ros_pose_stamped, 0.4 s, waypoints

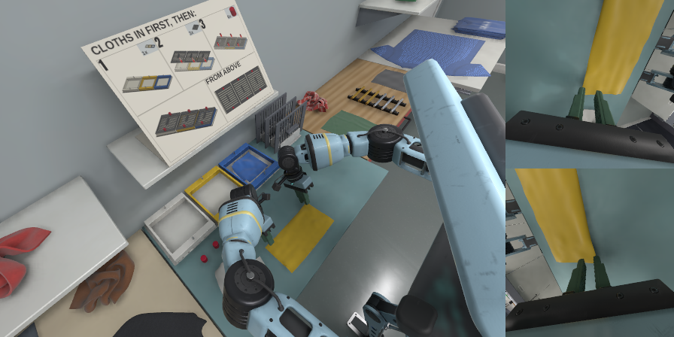R 518 -122 38, -44 0 -90, 90 -1 -44, 16. L 517 97 39, -44 1 -90, -90 -1 44, 18. Base. Camera 279 320 821, 50 -42 -76, -72 -69 -9
right_pose: {position: {x: 0.5178, y: -0.1224, z: 0.0375}, orientation: {x: -0.691, y: -0.687, z: 0.161, w: 0.159}}
right_gripper: {position: 0.0156}
left_pose: {position: {x: 0.5170, y: 0.0967, z: 0.0390}, orientation: {x: 0.691, y: -0.686, z: -0.163, w: 0.158}}
left_gripper: {position: 0.0183}
base: {forward: 0.0000, left: 0.0000, turn_left: 0.000}

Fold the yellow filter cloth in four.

right_pose: {position: {x: 0.5105, y: -0.1179, z: 0.0597}, orientation: {x: -0.731, y: -0.661, z: 0.111, w: 0.129}}
right_gripper: {position: 0.0306}
left_pose: {position: {x: 0.5272, y: 0.0943, z: 0.0603}, orientation: {x: 0.662, y: -0.729, z: -0.119, w: 0.131}}
left_gripper: {position: 0.0303}
